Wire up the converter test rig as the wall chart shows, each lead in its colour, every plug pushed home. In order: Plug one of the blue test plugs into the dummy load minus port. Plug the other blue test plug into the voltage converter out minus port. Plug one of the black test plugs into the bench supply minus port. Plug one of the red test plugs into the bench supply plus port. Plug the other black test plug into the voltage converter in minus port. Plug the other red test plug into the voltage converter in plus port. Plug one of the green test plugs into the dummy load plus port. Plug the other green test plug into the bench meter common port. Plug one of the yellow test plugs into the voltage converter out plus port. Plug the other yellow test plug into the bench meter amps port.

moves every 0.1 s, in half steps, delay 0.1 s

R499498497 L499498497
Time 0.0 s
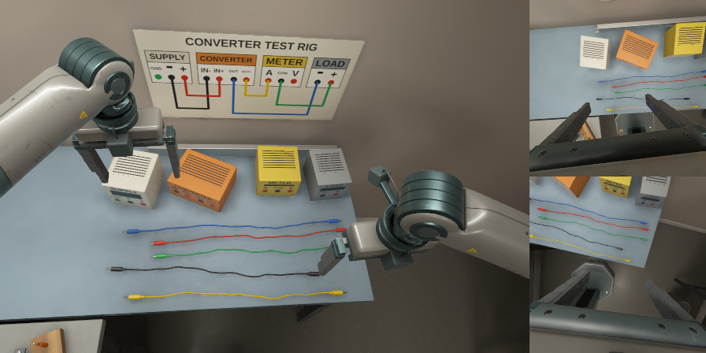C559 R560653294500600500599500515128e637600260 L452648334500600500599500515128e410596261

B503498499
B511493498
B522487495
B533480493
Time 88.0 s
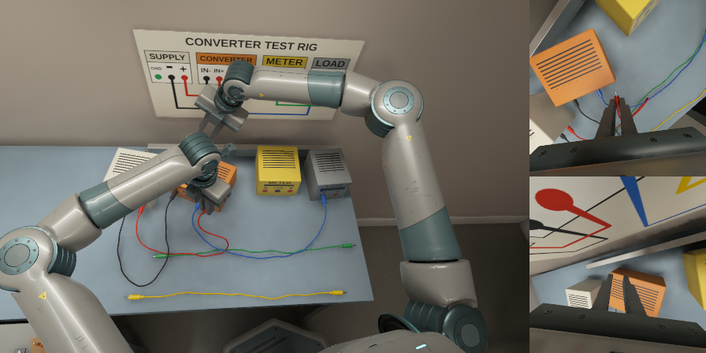C559 R474694397463593509586537466023e580620366 L479707344501600500583499445010e417644285

R503588502 L411558523501466503500e475532476
R502604497 L437570524500474500500
R499600494 L461568521
R500578490 L477556518502494501500
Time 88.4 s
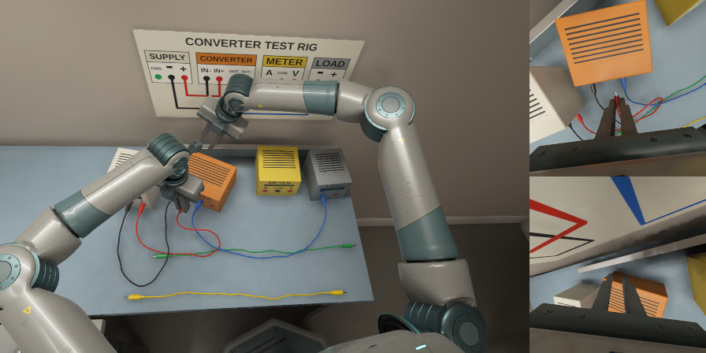C559 R475707398464593509586537466023e580627368 L462716348500600500593500463010e412648280

R499554487 L488544514
R498528489 L494528508
R500510493
hold
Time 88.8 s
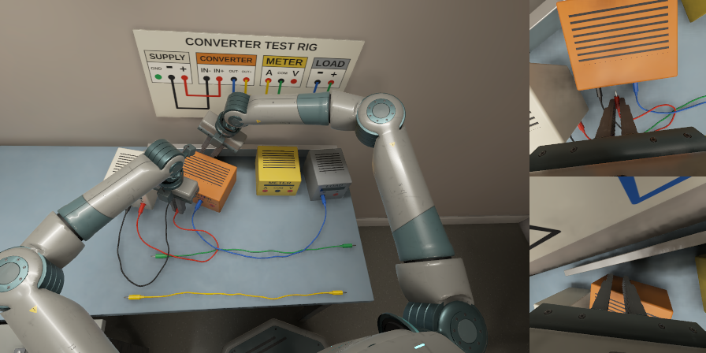C559 R474719397464593509586537466023e579633369 L459724351500600500594500465010e412653280

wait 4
L502498497
L504498498
hold
hold
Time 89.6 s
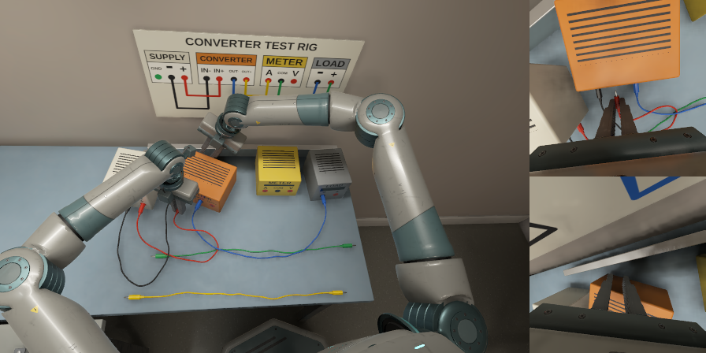C559 R474719397464593509586537466023e578633369 L459725351500600500594500465010e412654280

hold
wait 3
L506496509
R501498496 L509496518
L512496525
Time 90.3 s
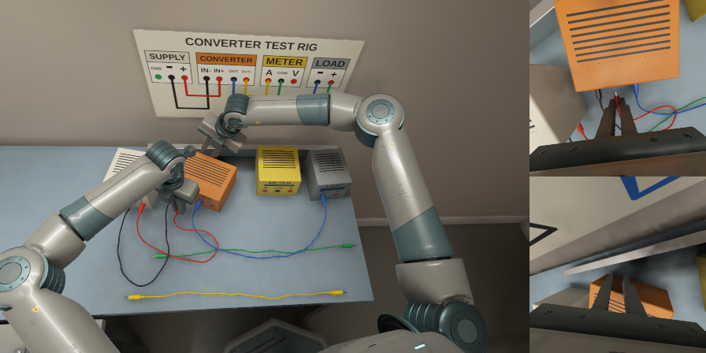C559 R474719397464593509586537466023e578633369 L459725351500600500594500465010e412654281

R500498493 L512498525
R498498492 L513498524503500499500
R496500488498498499500 L513496524504500498500
R492500480496498499500 L513494526507500497500
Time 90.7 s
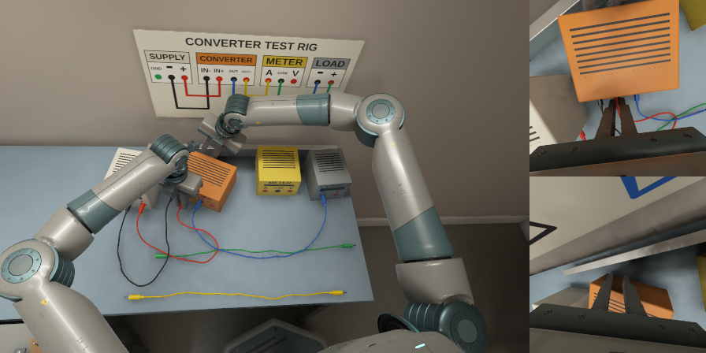C559 R474719396464593510586537466023e578633369 L461725356500600500594500465010e415654284

R489502473494496501500 L516492530509502497500
R488500472 L515492527
hold
R488500472493498503500
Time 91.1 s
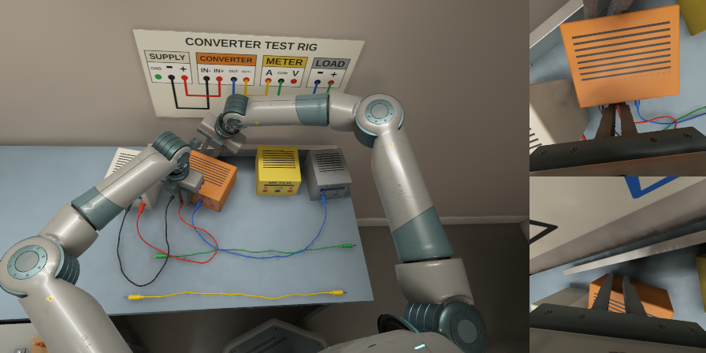C559 R474719396464593510587537467023e578633369 L462725358500600500594500465010e417654286

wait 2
R487500469 L512492518509500497500
R487500466 L512492521
R487500466491496503500
hold
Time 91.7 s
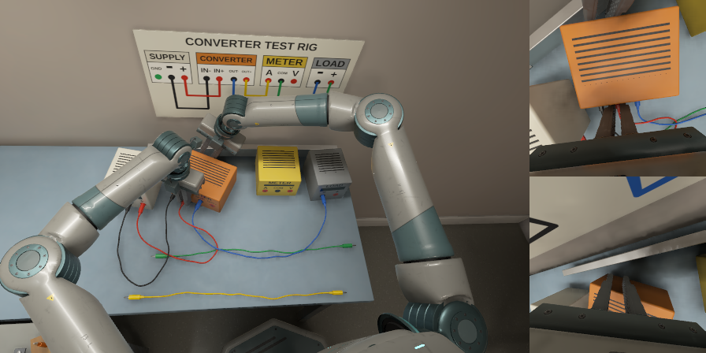C559 R474719397465593511587537467023e578633369 L462725358500600500594500465010e417654286

L512492521511500495500
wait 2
R496498485493498503500 L507494507506500499500
R503496502496500502500e499506502 L502496497501500498500
R504496505 L501496496500500500500
R505496506
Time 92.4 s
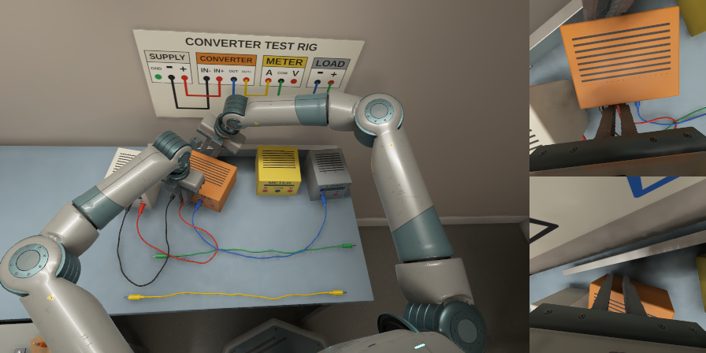C559 R474719397465593510587537467023e578633369 L462725358500600500594500465010e417654286

hold
hold
R502496497500500500500
L501496496
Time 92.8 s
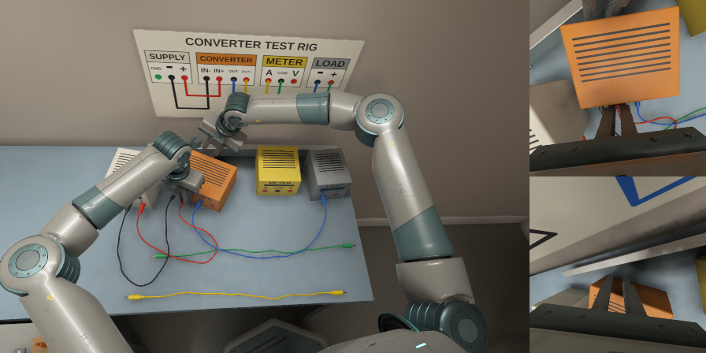C559 R475719398464593509587537466023e578633369 L462725358500600500594500465010e417654286

hold
L501496496500500500513
hold
hold
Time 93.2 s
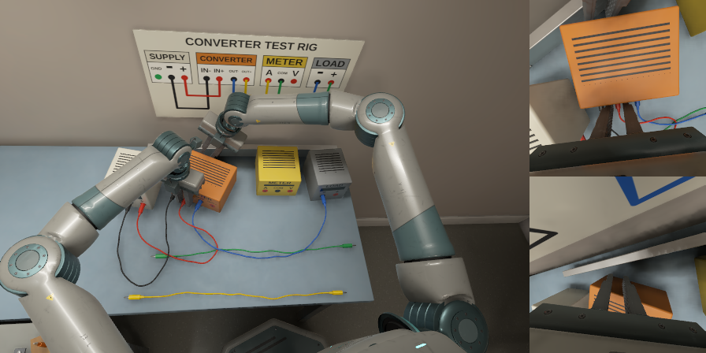C559 R475719398464593509587537467023e578633369 L462725358500600500594500465023e417654286

hold
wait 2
R499496497 L501494498
R499480497 L501476498
R499458497 L501450498
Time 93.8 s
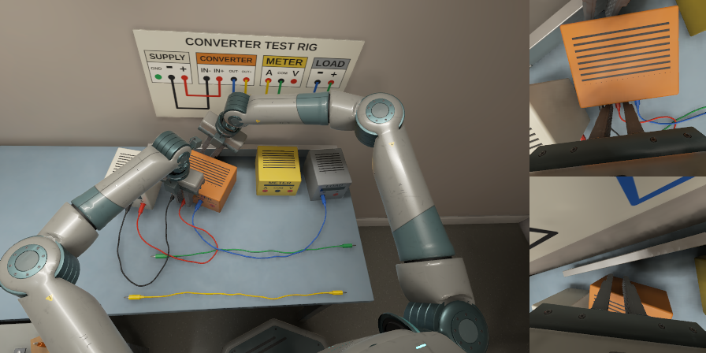C559 R475719397464593509587537467023e578633369 L462725358500600500594500465023e417654286

R502430497 L501420498
R507410493500502500500 L504398498498498499500e506444502
R516404480499510497500 L512388508496490492500
R528410466497518493500 L525392520493480485500
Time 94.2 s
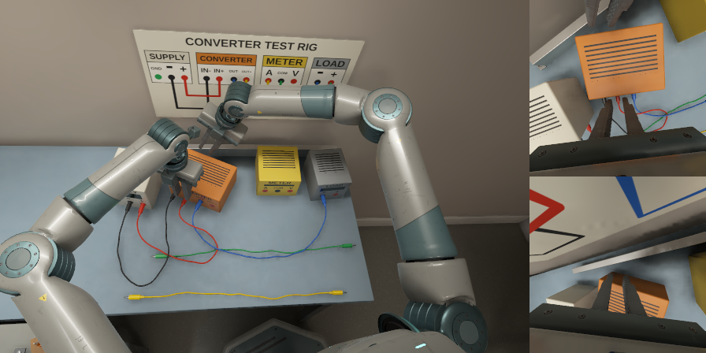C559 R475707397464593509587537466023e579628368 L462711358501600500594499466023e417648286

R545430449497524491500 L544412542493474478500
R555452438497526491500e524432480 L557434562493472475500
R551472440497522491500 L558460564493474478500
R540484452497516493500 L548476553494480484500
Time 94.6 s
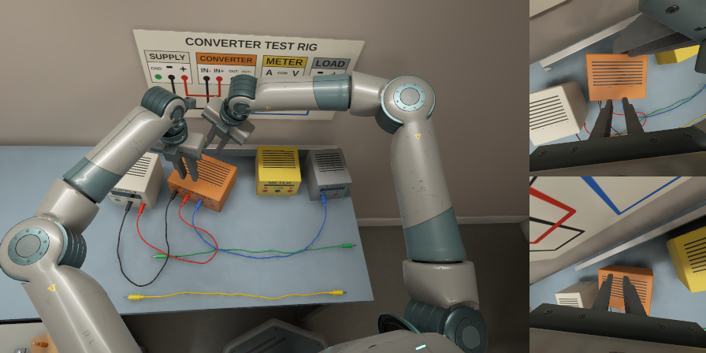C559 R482696389470595513583532454023e584616365 L469697366513599496597486480023e423641290

R523492470496510495500 L529490532498488492500
L513496514
hold
hold
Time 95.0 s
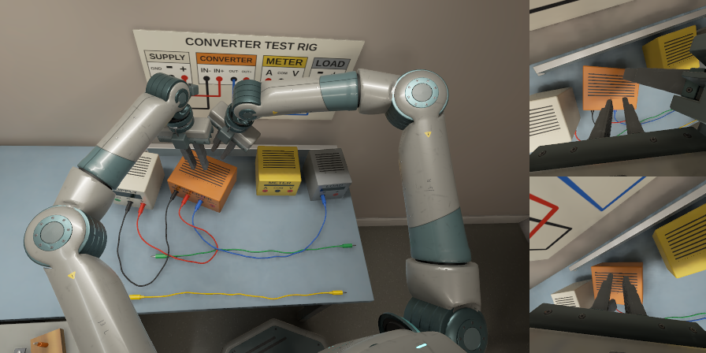C559 R486695384473596513581529449023e586610363 L474695372519598496597481487023e430642296

hold
B499500500
B491498497
B477494491
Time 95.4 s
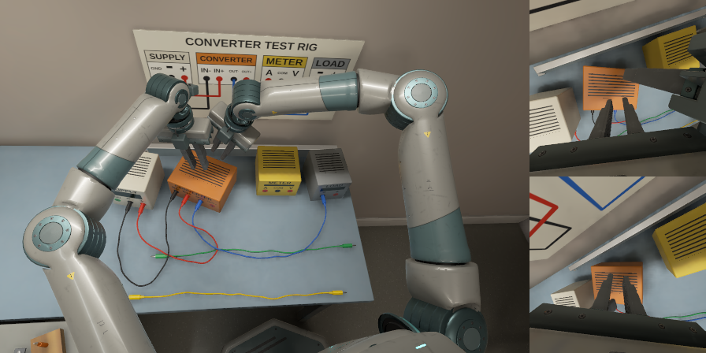C559 R486695384474596513581529448023e586610363 L474695371519598496597481487023e430642296

B462490484
B450487480
R509492494502500501500 B444486478
B445486479
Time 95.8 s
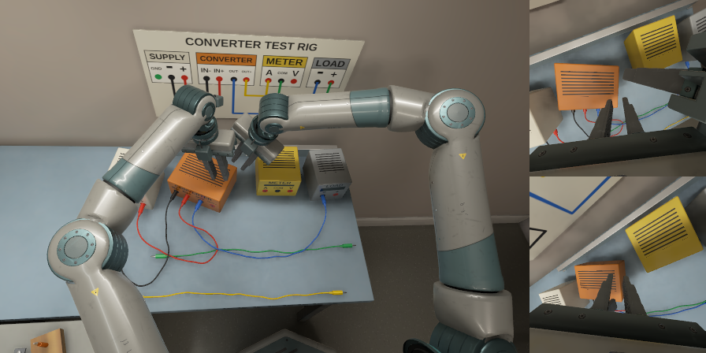C559 R505695374474596514578529445023e601610351 L493695362519598495597481482023e441641290

B453488481
B467492486
B483496492
B499494495
